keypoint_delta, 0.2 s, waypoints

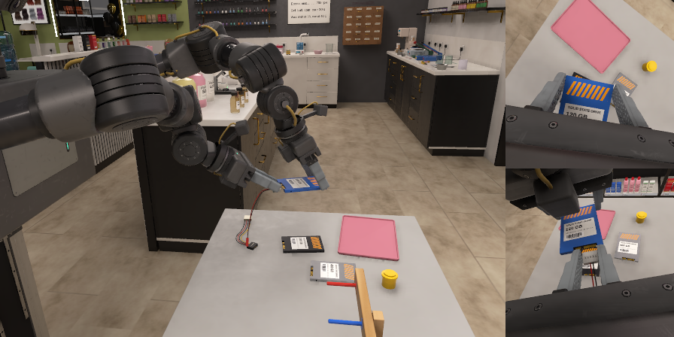R 35 337 816, 82 53 19, 23 0 -97, 23. L 139 341 854, 44 89 10, 23 0 -97, 69. Camera 524, -1 34 94, 100 3 0

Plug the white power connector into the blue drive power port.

R504500501505499477494499522 L500500500498500510502500491
